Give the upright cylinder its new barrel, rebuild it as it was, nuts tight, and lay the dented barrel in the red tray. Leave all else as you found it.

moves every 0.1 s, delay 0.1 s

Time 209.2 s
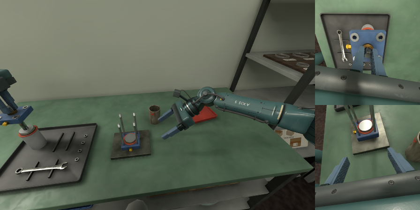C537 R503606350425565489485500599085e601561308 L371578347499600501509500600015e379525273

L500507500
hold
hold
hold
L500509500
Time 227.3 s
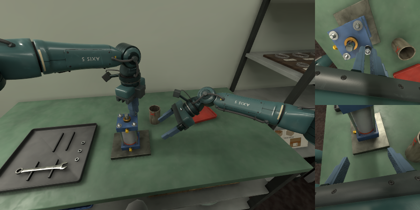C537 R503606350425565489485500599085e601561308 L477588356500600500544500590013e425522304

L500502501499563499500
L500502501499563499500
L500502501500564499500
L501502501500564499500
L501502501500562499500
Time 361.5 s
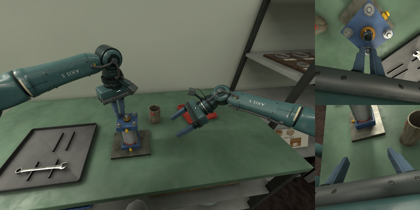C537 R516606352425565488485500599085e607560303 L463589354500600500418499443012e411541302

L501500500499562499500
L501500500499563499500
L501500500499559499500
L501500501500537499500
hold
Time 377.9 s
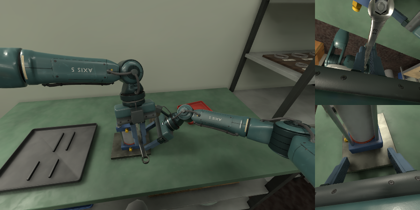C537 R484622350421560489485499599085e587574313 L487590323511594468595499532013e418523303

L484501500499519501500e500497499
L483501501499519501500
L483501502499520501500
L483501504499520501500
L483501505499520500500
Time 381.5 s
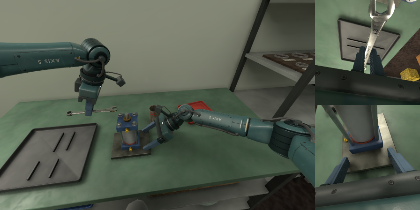C537 R484622350421560489485499599085e587574313 L438582349466594495512499401013e406523298

L499524510500507500500
L501516505500504500500
hold
hold
hold
L501502503e503496501
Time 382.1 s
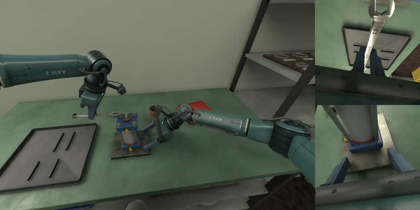C537 R484622350421560489485499599085e587574313 L437590353466594499502500400013e406527299

L502501503
L503501503
L503502503
L502502502500498500500
L502502499500497500500
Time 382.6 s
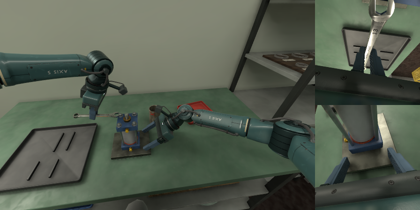C537 R484622350421560489485499599085e587574313 L438590353466594499503500400013e407526299

L502501496499494500500
L502501494499490500500
L503502493499488500500
L504502493500488500500
L504502496500490500500
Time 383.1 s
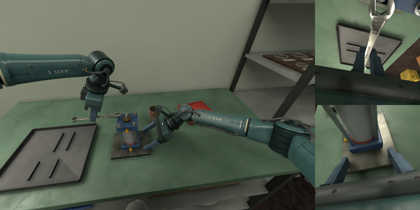C537 R484622350421560489485499599085e587574313 L439590349466594494518500402013e407526299

L504502498499493500500
L503502502
L502502504
L501502504500501500500
L500502504
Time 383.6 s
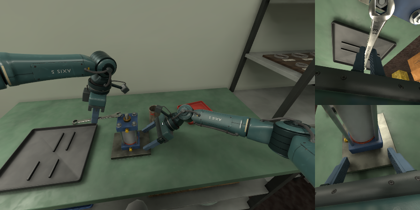C537 R484622350421560489485499599085e587574313 L441590348467594490526500404013e409526300

hold
hold
L501502504
L503503506
L503503506500501500500
L501503507500503500500
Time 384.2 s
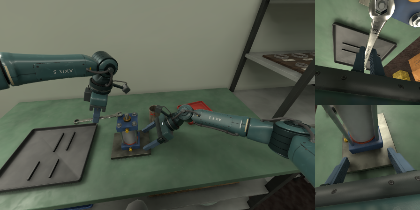C537 R484622350421560489485499599085e587574313 L442590349467594491525500403013e409526301

L499502511500509499500
L498502515499515500500
L499502518500518500500
L499502519500519500500
L500502519500520500500
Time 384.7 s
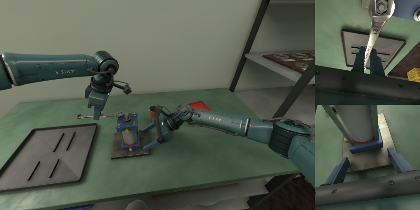C537 R484622350421560489485499599085e587574313 L441590353466594497507500400013e410527301

L501502519500519499500
L503503520500520499500
L504502520500520499500
L505502520500520500500
L506502520500520500500
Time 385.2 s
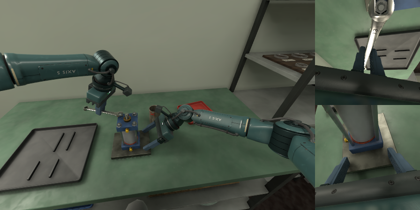C537 R484622350421560489485499599085e587574313 L442590360467594508474499403013e411527302

L507503519500520499500
L508503519500520499500
L510502519501520499500
L511502519501520499500
L512503518500520499500
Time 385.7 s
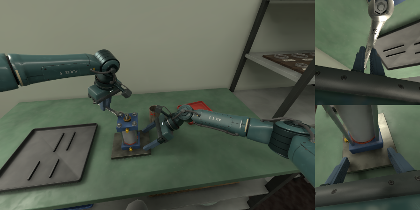C537 R484622350421560489485499599085e587574313 L445590367471594519444499417013e412528302

L513503517500521499500
L514503517501521499500
L515503516501521499500
L516503515500521499500
L517503515500521498500
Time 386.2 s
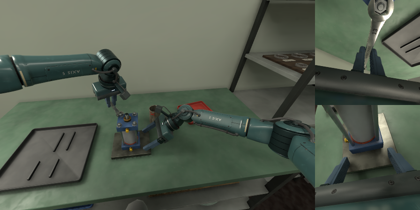C537 R484622350421560489485499599085e587574313 L450590373480594527418499443013e413529303

L519503514500521498500
L519503513501521498500
L515502510501514498500
hold
hold
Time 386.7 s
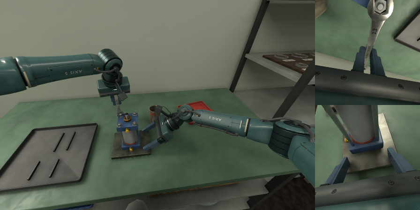C537 R484622350421560489485499599085e587574313 L455590376487594531406498466013e414531304

L507502507501504498500
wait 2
L512502508501509498500
L516502509501514498500
L515502508501512498500
hold
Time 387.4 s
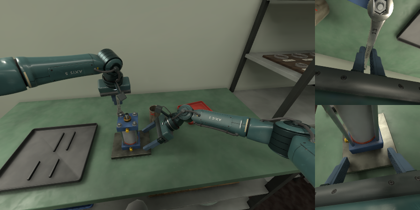C537 R484622350421560489485499599085e587574313 L457590377490594532403499474013e414531304

hold
hold
L504502505501499499500
L499502504501494499500
L494502506501492499500
L490500508500491499500
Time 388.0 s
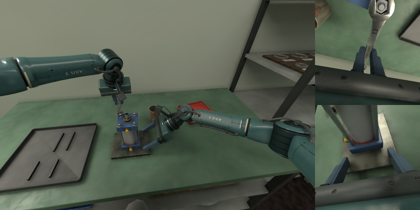C537 R484622350421560489485499599085e587574313 L457590377490594533403499474013e414531304

L491494511
L492487511500496499500
L489479505500491500500
L483477494500481500500e497482495
L478485477500467500500
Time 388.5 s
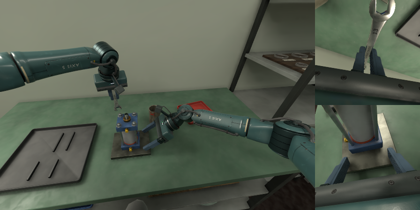C537 R484622350421560489485499599085e587574313 L452584379487594532408500462013e414529303

L474495462500455501500
L475501452499450501500
L480502447499447500500
L488502444500447500500
L495502442500447501500e488492490
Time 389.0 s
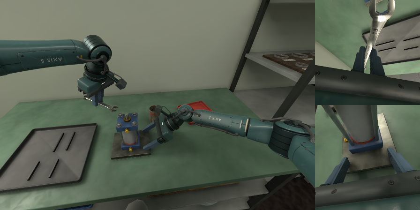C537 R484622350421560489485499599085e587574313 L441580358469594514461501408013e406522298

L502502441499448501500e490491490
L508503444499450500500
L511511456499460500500
L510520472499473500500
L506526489
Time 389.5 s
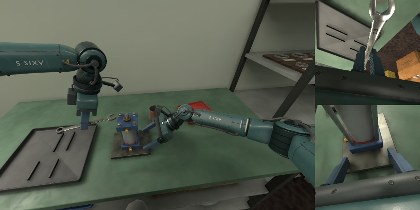C537 R484622350421560489485499599085e587574313 L442581329469594485545501411013e401519293

L502524500499498499500
L500516504
hold
L500502503500501500500
hold
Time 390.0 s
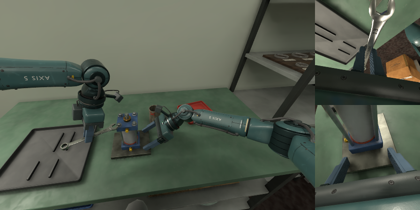C537 R484622350421560489485499599085e587574313 L444590326471594481554500416013e400523294

hold
L500501504
L501500504
L502501504
L502501504
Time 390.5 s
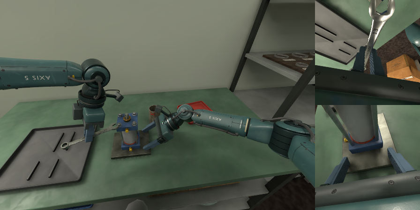C537 R484622350421560489485499599085e587574313 L444589326471594482553500415013e400523294

L502502503499499500500
L503502501499497500500
L505502498500494500500
L507501496500490500500
L508501496500489500500
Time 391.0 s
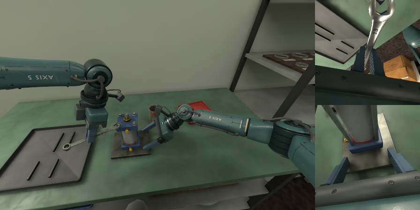C537 R484622350421560489485499599085e587574313 L446590325472594480559500419013e401523295

L508501497499489500500
L507502498499491500500
L506502500500493500500
L504502503
L502501505
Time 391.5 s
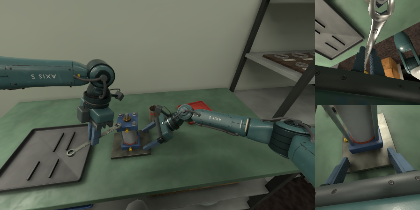C537 R484622350421560489485499599085e587574313 L449590323476594476572501431012e403523296

L500501505499501499500
hold
hold
hold
L500502505
L501503507500501500500
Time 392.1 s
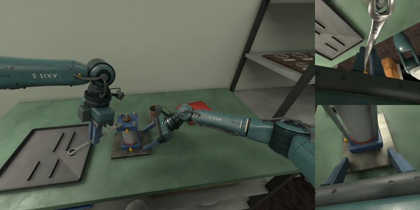C537 R484622350421560489485499599085e587574313 L450589324476594476572500430012e403523296

L501503508500502500500
L499502508499503500500
L495502509499509500500
L492502512500515500500e501497500
L491502515500518500500
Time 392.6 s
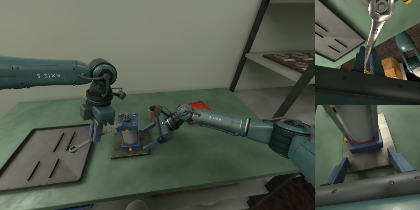C537 R484622350421560489485499599085e587574313 L450590326475594476568499427012e404524297

L492501515500518500500
L493501516500518500500
L494501517500518500500
L495501517500519500500
L495502518500518500500
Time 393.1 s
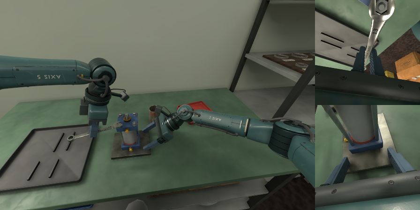C537 R484623350421560489485499599085e587574313 L445590332468594487538500408012e404524297

L496502518500519500500
L497502519500519500500
L498501519500519500500
L499501519500519500500
L500501519500519500500
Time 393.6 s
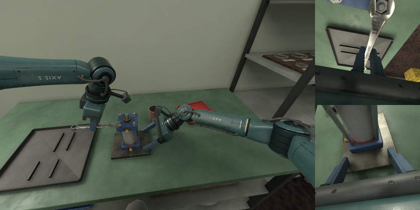C537 R484623350421560489485499599085e587574313 L443590340466594498506499400012e404524297

L501501520500519500500
L503501520500519500500
L504501520501519500500
L505501520501519500500
L506501520501519500500
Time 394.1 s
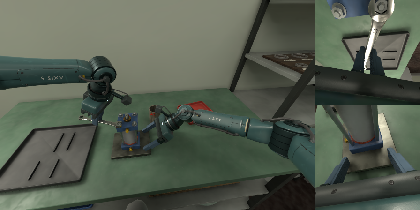C537 R484623350421560489485499599085e587574313 L444590347467594508473499404013e405525298

L507501520501520500500
L508501519501520499500e503498501
L510501519501520499500
L511501519501520500500
L512501518501520499500
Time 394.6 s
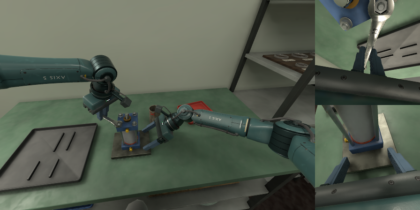C537 R484622350421560489485499599085e587574313 L447590354472594518443499418013e406525298

L513501518501520499500
L515501517501520499500
L515501516501519499500
L512501513501513499500
hold
